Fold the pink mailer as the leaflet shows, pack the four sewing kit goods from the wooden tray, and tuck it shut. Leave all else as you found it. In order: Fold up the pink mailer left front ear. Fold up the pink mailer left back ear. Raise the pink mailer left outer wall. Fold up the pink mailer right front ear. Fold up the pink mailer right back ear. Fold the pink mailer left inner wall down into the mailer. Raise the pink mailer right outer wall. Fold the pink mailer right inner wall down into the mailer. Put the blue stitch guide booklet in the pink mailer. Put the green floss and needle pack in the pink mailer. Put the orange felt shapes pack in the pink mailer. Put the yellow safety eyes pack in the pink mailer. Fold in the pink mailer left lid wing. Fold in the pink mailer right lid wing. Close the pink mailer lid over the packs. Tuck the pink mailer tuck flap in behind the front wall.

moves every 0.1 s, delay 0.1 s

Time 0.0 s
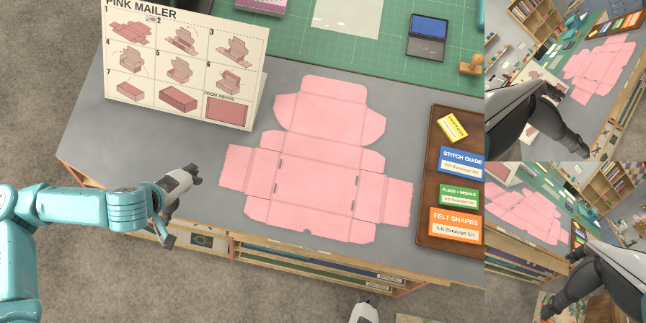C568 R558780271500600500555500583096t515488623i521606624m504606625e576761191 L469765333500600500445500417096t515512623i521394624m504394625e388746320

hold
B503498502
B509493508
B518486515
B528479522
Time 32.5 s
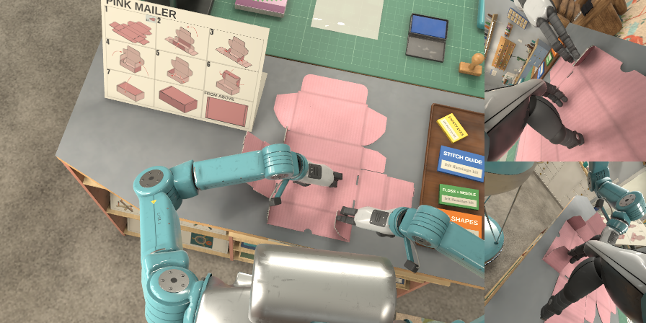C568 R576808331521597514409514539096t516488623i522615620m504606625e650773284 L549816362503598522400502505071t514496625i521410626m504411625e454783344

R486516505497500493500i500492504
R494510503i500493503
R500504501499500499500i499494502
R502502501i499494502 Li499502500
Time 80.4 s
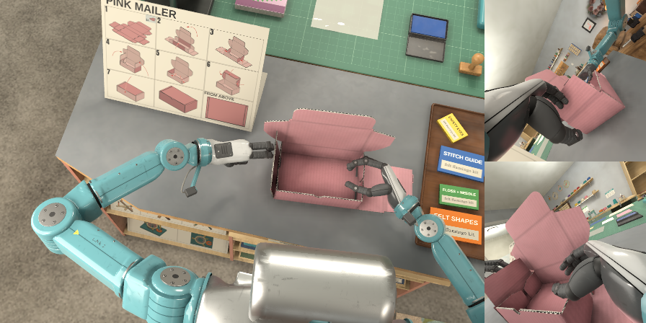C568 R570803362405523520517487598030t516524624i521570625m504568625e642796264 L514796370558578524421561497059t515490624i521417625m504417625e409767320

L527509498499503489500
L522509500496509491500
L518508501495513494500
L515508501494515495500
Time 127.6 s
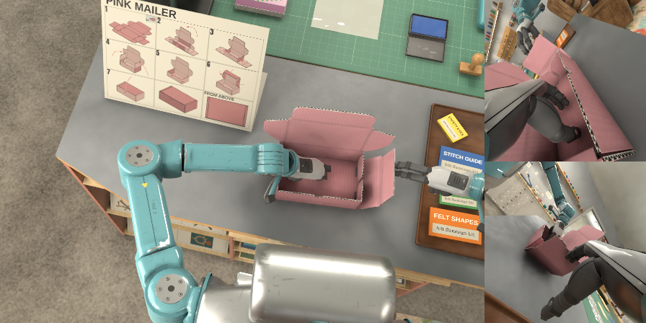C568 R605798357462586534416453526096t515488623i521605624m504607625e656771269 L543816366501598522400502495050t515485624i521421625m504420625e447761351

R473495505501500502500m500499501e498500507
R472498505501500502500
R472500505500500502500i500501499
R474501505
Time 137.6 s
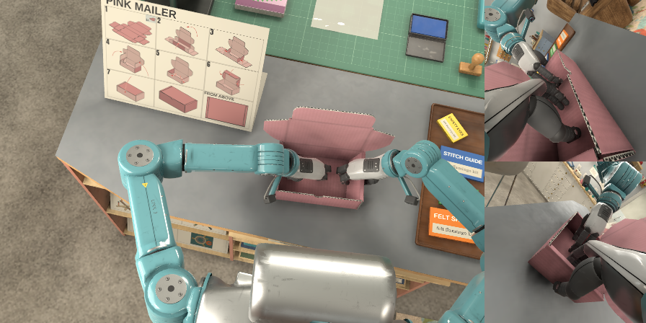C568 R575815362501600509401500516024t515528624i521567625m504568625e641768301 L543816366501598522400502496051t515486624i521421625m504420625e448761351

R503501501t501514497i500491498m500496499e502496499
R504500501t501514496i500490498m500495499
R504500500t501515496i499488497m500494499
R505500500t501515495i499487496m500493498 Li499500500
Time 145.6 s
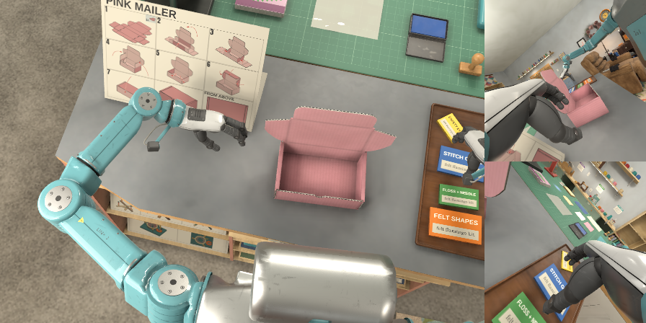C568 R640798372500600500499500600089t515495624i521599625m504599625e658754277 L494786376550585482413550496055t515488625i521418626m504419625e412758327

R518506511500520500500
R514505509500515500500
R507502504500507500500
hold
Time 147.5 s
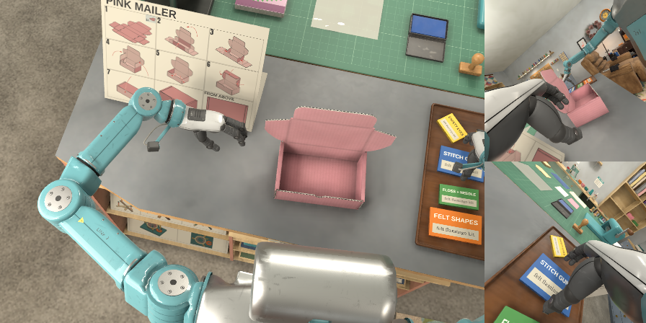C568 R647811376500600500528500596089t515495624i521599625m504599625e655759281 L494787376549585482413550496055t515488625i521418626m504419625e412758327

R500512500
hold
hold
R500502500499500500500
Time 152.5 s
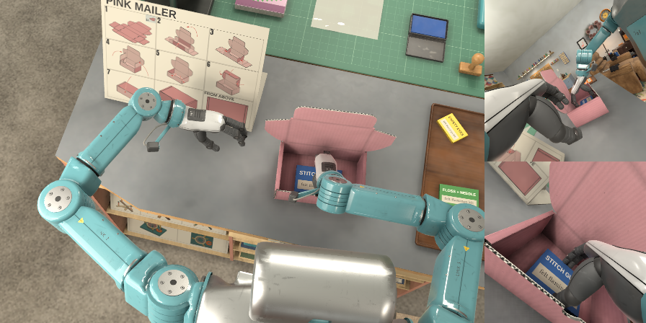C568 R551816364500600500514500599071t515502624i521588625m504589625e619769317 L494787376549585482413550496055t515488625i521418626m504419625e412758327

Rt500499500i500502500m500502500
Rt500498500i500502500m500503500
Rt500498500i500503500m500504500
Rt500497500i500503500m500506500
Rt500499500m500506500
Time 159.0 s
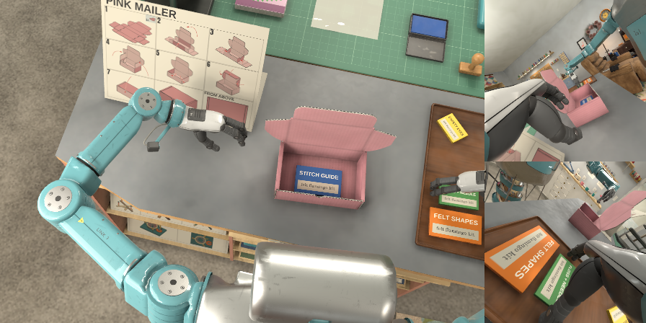C568 R642816353500600500401500517096t515479619i521613620m504614621e654762284 L494787376549585482413550496055t515488625i521418626m504419625e412758327

hold
Rt500504502i500499501m500497502
Rt500509505i500493505m500491505
Rt500512505i500490505m500488504
Rt500512504i500487504m500487502
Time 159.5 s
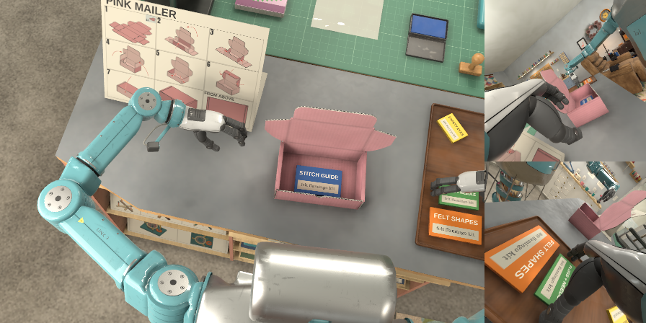C568 R642816353500600500401500517096t515483620i521612621m504611623e654762284 L494787376549585482413550496055t515488625i521418626m504419625e412758327

Rt500503501i500493502m500499500
Rt500504501m500501500
Rt500510503i500498501m500501501
Rt501514503i500497501m500497501
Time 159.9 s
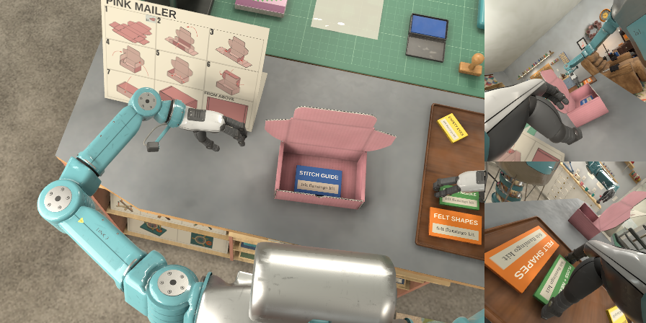C568 R642816353500600500401500517096t515489623i521601626m504605625e654762284 L494787376549585482413550496055t515488625i521418626m504419625e412758327

Ri500496501m500496501
Rt501514503i500490502m500492501
Ri499488503
hold
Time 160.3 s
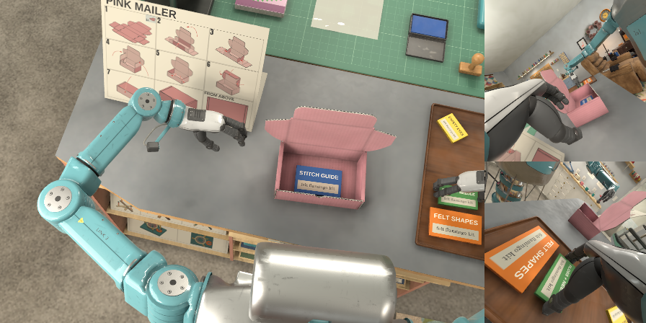C568 R641816353500600500401500517095t515493624i521602625m504603625e654762284 L494787376550585482413550496055t515488625i521418626m504419625e412758327

hold
hold
R499481500
R495462500e505483498
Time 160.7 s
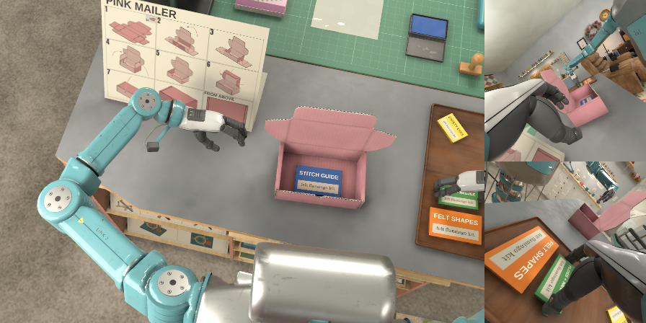C568 R641815353500600500401500517094t515492624i521601626m504602626e654761284 L494787376550585482413550496055t515488625i521418626m504419625e412758327

R480460501t500510502i500494501
R464472501500501501500t500505501
R454482501500502501500t499490497i501510497m500500499
R450488501500502500500t499491497i501506497
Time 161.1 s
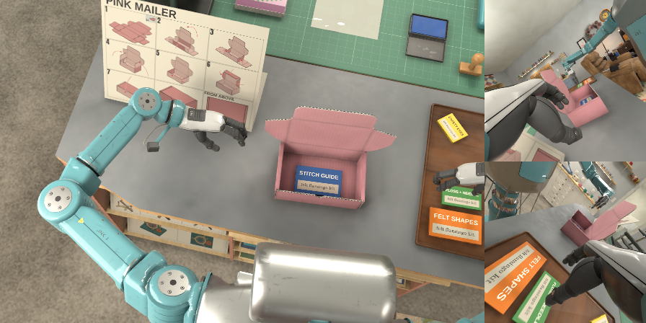C568 R634802353500600500402500518074t516505627i520591628m504597626e655757283 L494787376550585482413550496055t515488625i521418626m504419625e412758327

R448490502500502500500
R448491502500503501500t500499500i500499500m500498500e496499510
R453492502t500499500m500499500e496497510
R472496501m500501500
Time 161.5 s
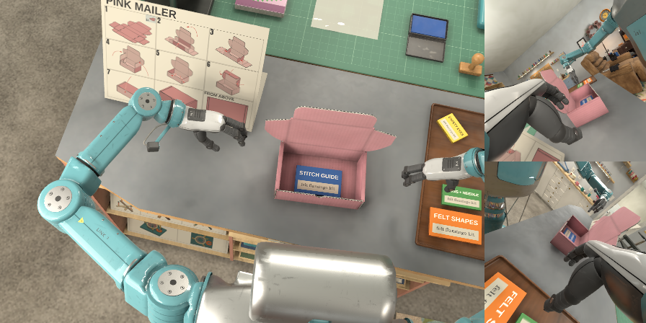C568 R612797354501600500402500521085t515497625i521597625m504597625e654757284 L494787376549585481413550496055t515488625i521418626m504419625e412758327

Rm500501500
Ri500500499
hold
R500500500500500500500i500501500
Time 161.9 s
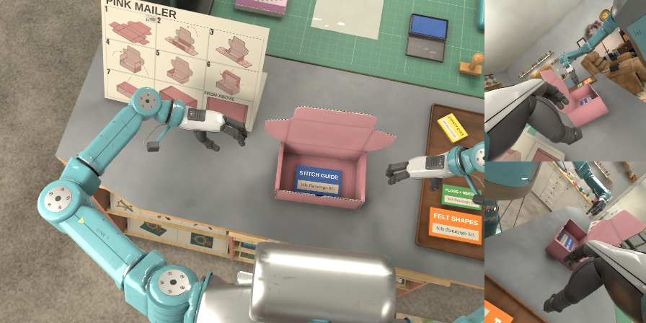C568 R605796354500600500402500522085t515497625i521596626m504597625e654756286 L494787376549585482413550496055t515488625i521418626m504419625e412758327

Rt500498499i500503500m500501500
Rt500495499m500504500
Rt500493499i500507499m500507500
Rt500494499i500505500m500508500
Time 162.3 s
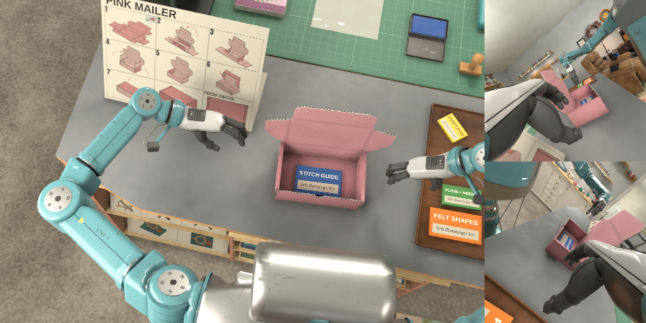C568 R605796354500600500402500522094t515492624i521600625m504601625e654756286 L494787376549585482413550496055t515488625i521418626m504419625e412758327

Rt500496499
Ri500502500
hold
hold
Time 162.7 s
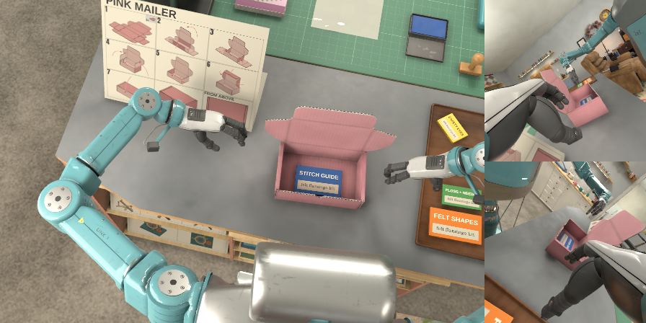C568 R605796354500600500402500522096t515488623i521604625m504606625e654756286 L494787376549585482413550496055t515488625i521418626m504419625e412758327

hold
hold
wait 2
R507501501500508500500t500504501i500497501m500499500
R513501502500515500500t500512501i500489501m500493500
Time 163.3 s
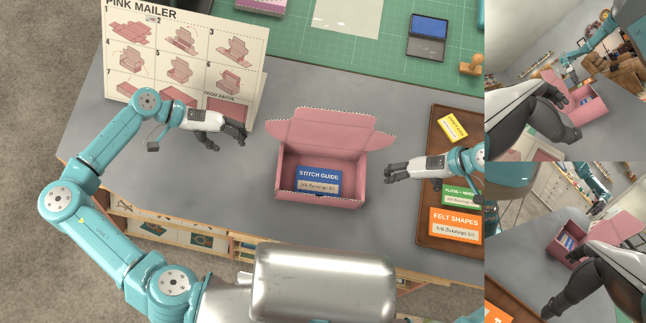C568 R606796354500600500403500526096t515489623i521605624m504606625e654756285 L494787376550585482413550496055t515488625i521418626m504419625e412758327

R517502502500519500500t500516501i500484501m500488500
R517502502500519500500t500514500i500487500m500488500
R517502502500519500500t500505500i500496500m500488500
R517502502500519500500t500504500i500496500m500495500
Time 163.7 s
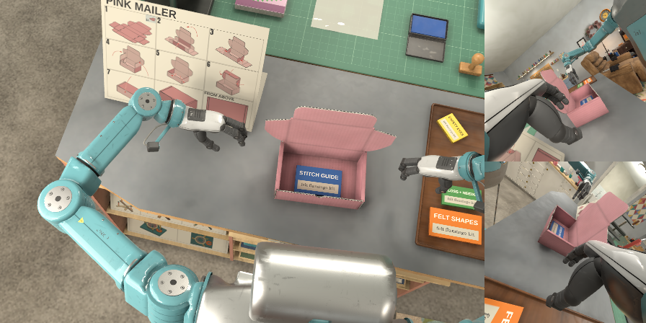C568 R612797355500600500412500548072t515505624i521589625m504594625e656756280 L494787376550585482413550496055t515488625i521418626m504419625e412758327

R517502502500519500500t500502500m500495500
R517502502500518500500t500506500m500501500
R517502502500518500500t500501500m500498500
R517502502501519500500
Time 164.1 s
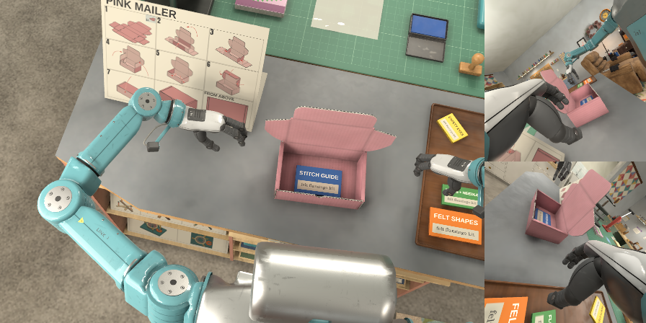C568 R620798356499600500431500572064t515509624i521587625m504589625e659755273 L494787376550585482413550496055t515488625i521418626m504419625e412758327

R517502502501519499500m500498500
R517502502500519499500
R517502503500519500500
R517503503500519500500
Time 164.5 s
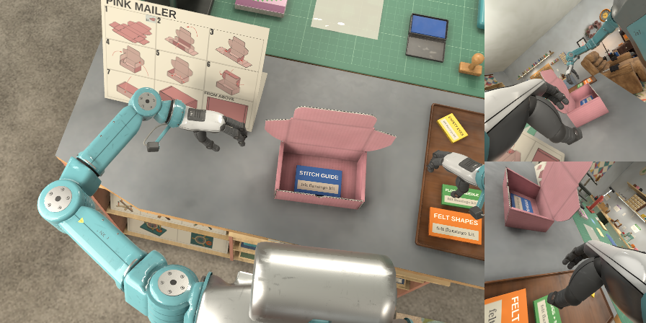C568 R627799357500600500454500589064t515507624i521587625m504587625e660754268 L494787376550585482413550496055t515488625i521418626m504419625e412758327

R517503502500519500500
R517502502500519500500e502494493
R517501502500519500500e501496496
R518501502500518500500e501498496
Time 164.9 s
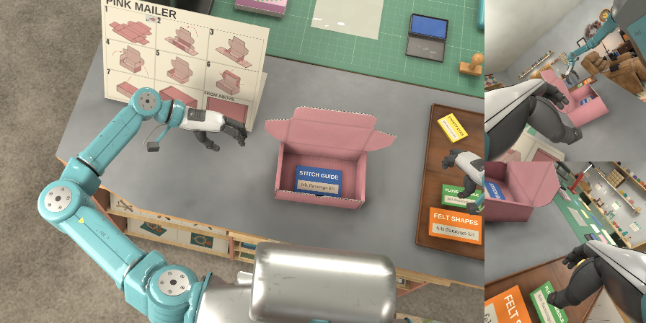C568 R634800358500600500477500597065t515507624i521587625m504587625e661753266 L494787376549585482413550496055t515488625i521418626m504419625e412758327

R517502502500518500500
R517502503500519499500
R517502503500519499500
R516502502501518500500
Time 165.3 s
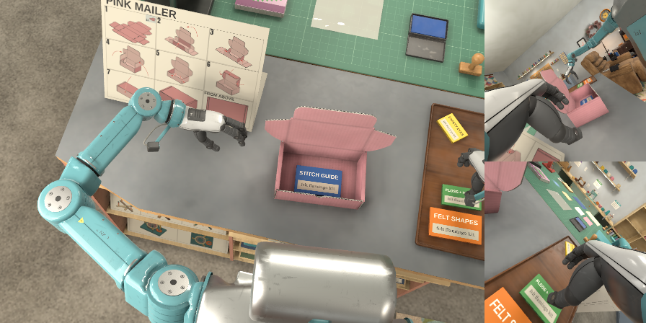C568 R641800359500600500504500600065t515507624i521587625m504587625e661752265 L494787376549585482413550496055t515488625i521418626m504419625e412758327

R510501501501511500500
hold
hold
hold
R498522495496500500500t500494500i500505500m500505500
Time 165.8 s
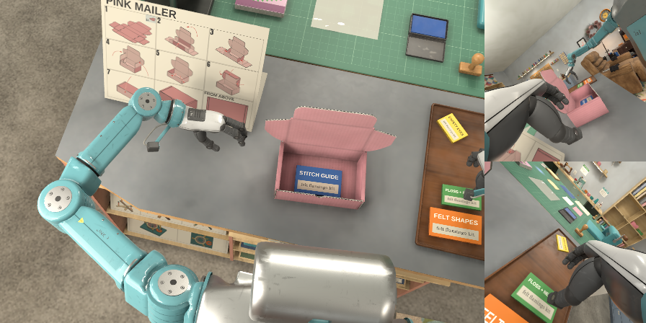C568 R645801359500600501517499599065t515507624i521587625m504587625e661753265 L494787376549585482413550496055t515488625i521418626m504419625e412758327

R497539492493500501500t500489500i500511500m500510500
R497532493m500510500
R499512497498500500500
R500507499
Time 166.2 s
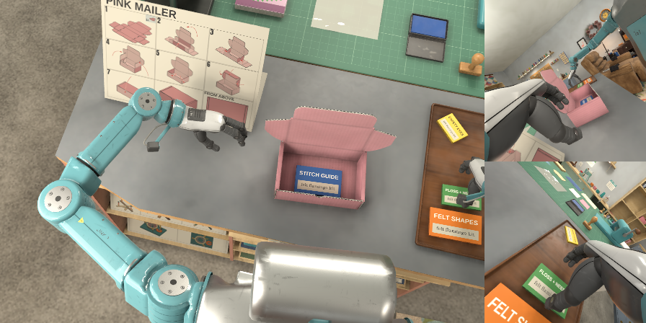C568 R643812357499600494517506598084t515497624i521597625m504597625e661755266 L494787376549585481413550496055t515488625i521418626m504419625e412758327

R500510500t500499500
R500512500
R500509500
R500506500
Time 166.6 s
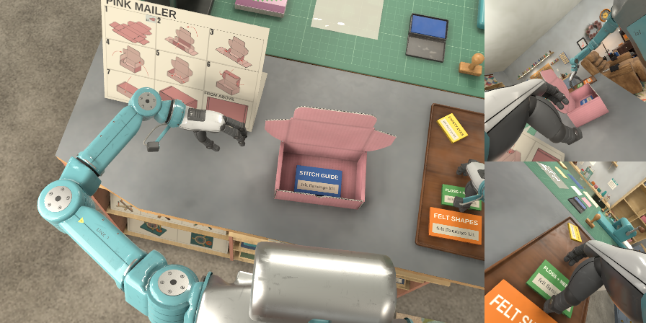C568 R644815357499600494517506598086t515496624i521597625m504597625e660756266 L494787376549585482413550496055t515488625i521418626m504419625e412758327

hold
hold
Rm500502501
hold
Rt500507500i500494500m500494501
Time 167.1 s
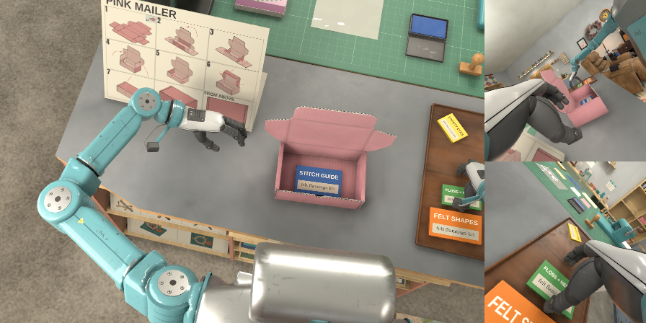C568 R644815357500600495517505598086t515496624i521597625m504596625e660757266 L494787376550585482413550496055t515488625i521418626m504419625e412758327

R500505501t500512500i500488500m500489500
R500505502t500504500i500498500m500498500
R500505501t501512500i500493500m500493500
R501505501t501524499i500485500m500489500
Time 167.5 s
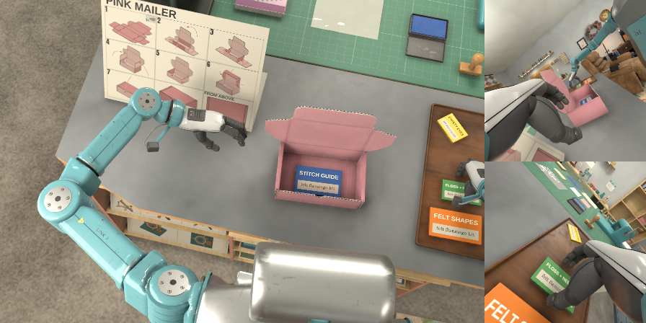C568 R644815358500600495517505598071t515505624i521590625m504592625e660757267 L494787376550585482413550496055t515488625i521418626m504419625e412758327

R501505502t502532496i499479499m500486499
R501505501t501525495i499479498m500487499
R500505501t499487500i500501500m500501501
R501506501t499481501i500504500m500504501
